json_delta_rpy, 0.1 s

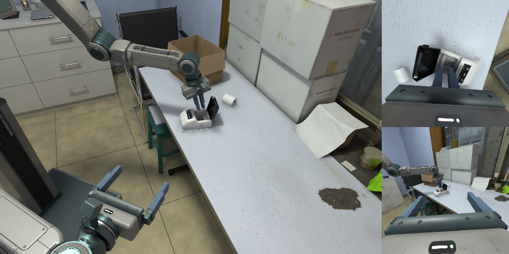R 699 -132 296, 1 100 -8, 100 -1 1, 110. L 636 427 91, 21 8 -98, -68 -71 -20, 12. Camera 933 -411 762, -28 69 -66, 93 38 0

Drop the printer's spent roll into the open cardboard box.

{"left": {"position": {"x": 2.2, "y": 1.5, "z": 0.6}, "rotation": {"roll": 0.6, "pitch": 1.1, "yaw": -2.7}, "grip": 0.00}}
